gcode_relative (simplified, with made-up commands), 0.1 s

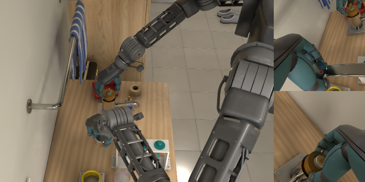R 551 -58 114, 0 0 -100, 69 72 0, 43, tips 16 17 124, 25 75 126, 6 75 125, -10 42 56. L 430 236 207, 0 0 -100, -88 47 0, 36, tips 16 -20 124, 24 -71 126, 7 -71 126, -10 -43 56. Base. Camera 60 919 1155, 26 -68 -68, -91 -40 5

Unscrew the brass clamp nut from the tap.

T1 G91 G1 X0.4 Y-0.5 Z0.0 A0.0 B0.2 C4.6 S27.8
T2 G91 G1 X0.0 Y0.0 Z0.0 A0.0 B0.0 C0.0 S20.5
